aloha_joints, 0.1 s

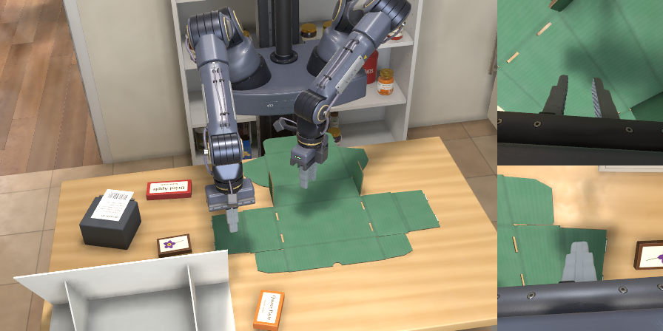R joints -2 62 -13 57 -10 56 -5, 651 -244 92, 8 0 -100, 10 -100 1, 0. L joints -11 64 23 77 -46 58 -78, 524 -33 102, 1 -4 -100, -74 67 -4, 30. Torso joints 590. Base. Camera 1828 -299 1218, -78 7 -62, 13 99 -5
[-0.195, 1.116, 0.407, 1.344, -0.800, 1.011, -1.369, 0.27, -0.028, 1.090, -0.224, 0.990, -0.173, 0.973, -0.087, 0.00, 0.590, 0.000, 0.000, 0.000]

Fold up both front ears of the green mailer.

[-0.144, 1.091, 0.315, 1.317, -0.730, 0.959, -1.084, 0.17, -0.034, 1.235, -0.237, 0.824, -0.151, 0.977, 0.018, 0.00, 0.590, 0.000, 0.000, 0.000]
